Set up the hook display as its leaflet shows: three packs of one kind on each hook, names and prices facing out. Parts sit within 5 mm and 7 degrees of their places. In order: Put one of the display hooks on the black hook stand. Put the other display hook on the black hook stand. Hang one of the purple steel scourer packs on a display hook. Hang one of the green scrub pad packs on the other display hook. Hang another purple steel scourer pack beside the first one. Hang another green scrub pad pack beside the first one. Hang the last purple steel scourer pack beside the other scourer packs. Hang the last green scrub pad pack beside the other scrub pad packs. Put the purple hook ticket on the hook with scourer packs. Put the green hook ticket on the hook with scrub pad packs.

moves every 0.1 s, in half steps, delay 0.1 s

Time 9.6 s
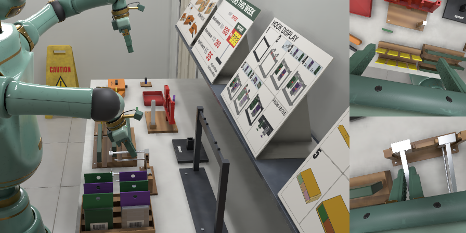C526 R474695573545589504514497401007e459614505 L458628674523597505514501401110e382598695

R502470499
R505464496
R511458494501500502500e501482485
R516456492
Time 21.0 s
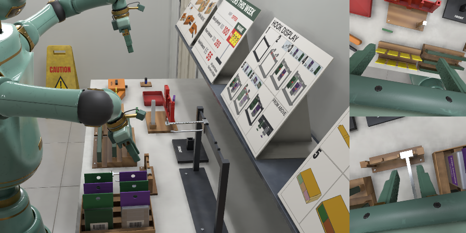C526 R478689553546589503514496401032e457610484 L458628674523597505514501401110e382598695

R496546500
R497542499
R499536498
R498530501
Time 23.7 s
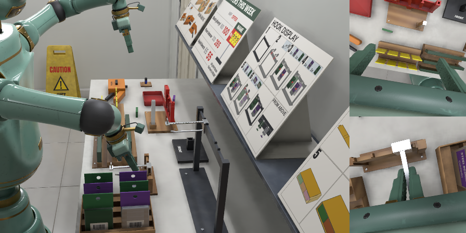C526 R477696553545589503514497401007e458614485 L458628674523597505514501401110e382598695

R499472498
R500466496
R502458495498500501500
R502450495
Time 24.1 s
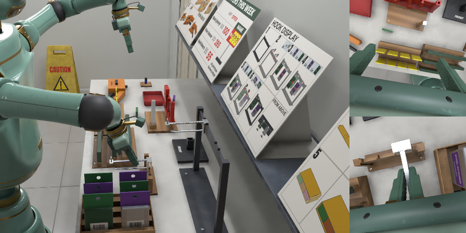C526 R477690553545589504514497401007e457609483 L458628674523597505514501401110e382598695

R502444495
R503440492
R507440489e492472478
R510442488e490472474
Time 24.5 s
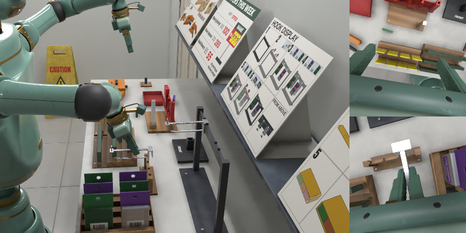C526 R478678551545589503514497401007e456602480 L458628674523597505514501401110e382598695

R515450477
R520454469501500502500
R526458460
R531464456
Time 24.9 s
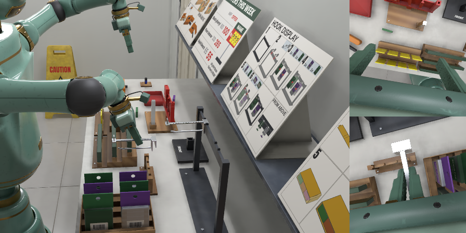C526 R482667546544590504514497401007e452596472 L458628674523597505514501401110e382598695

R534466453
R535466452
R535466451498500501500
R534468453
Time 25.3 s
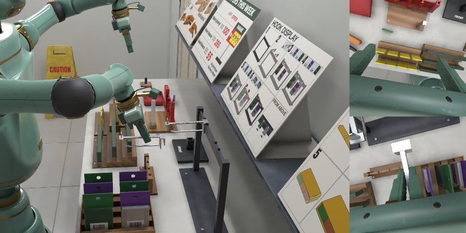C526 R489659536543590504514497401007e448593463 L458628674523597505514501401110e382598695

R536468454
R539468457
R543472462
R548476469
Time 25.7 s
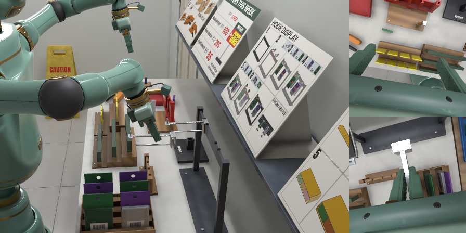C526 R498653526543590503514497401007e444592458 L458628674523597505514501401110e382598695

R552480474
R553482476
R551486481
R550490485
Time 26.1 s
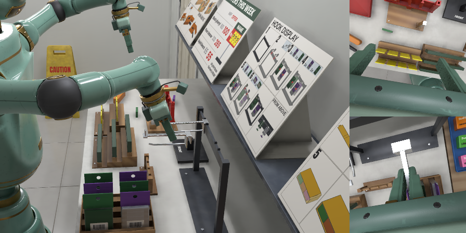C526 R509649520543590503514497401007e445591460 L458628674523597505514501401110e382598695

R548492486
R543492490
R537494495
R532498501
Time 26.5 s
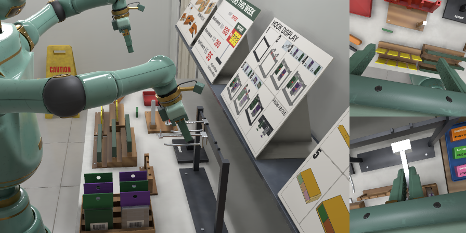C526 R519647518543590503514497401007e447592464 L458628674523597505514502401110e382598695

R529500504
R523502504
R514506503
R509508501
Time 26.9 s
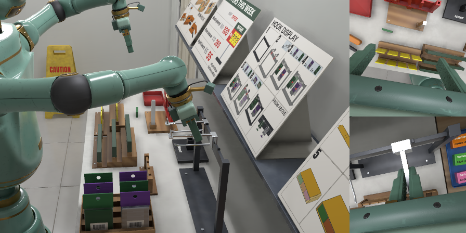C526 R525648519543590503514497401007e450593467 L458628674523597505514501401110e382598695

R504508500
R503508501
R500508500
R500504500
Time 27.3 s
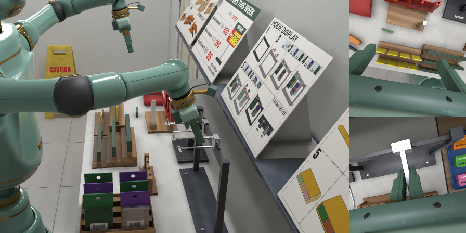C526 R527650519543590503514497401007e450594468 L458628674523597505514501401110e382598695

hold
R498500501
hold
hold
hold
